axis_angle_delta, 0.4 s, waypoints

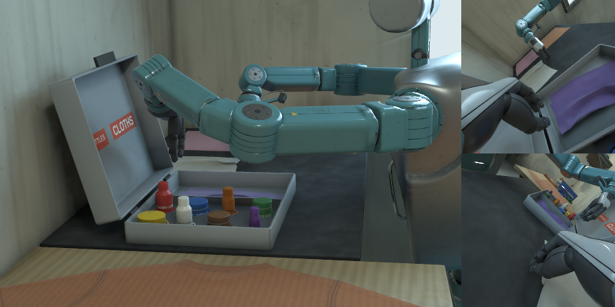R 612 -106 26, 0 0 -100, -18 98 0, 0, tips 14 43 124, 21 53 126, 4 53 125. L 644 244 123, 0 0 -100, -31 95 0, 22, tips 15 -28 124, 21 -65 125, 4 -66 125. Base. Camera -146 1637 540, 41 -88 -25, -91 -42 -3

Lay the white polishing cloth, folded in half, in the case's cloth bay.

right position: 0.4 0.2 0.0; rotation: -0.79 0.10 -0.60 0.6; thumb: 0.1 -0.3 0.0; index: 0.0 0.2 0.0; middle: 0.0 0.5 0.0
left position: 0.0 0.1 0.0; rotation: 0.09 0.26 0.96 0.5; gripper: 2.3; thumb: 0.0 0.0 0.0; index: 0.0 0.0 0.0; middle: 0.0 0.1 0.0
base: 0.0 0.0 0.0
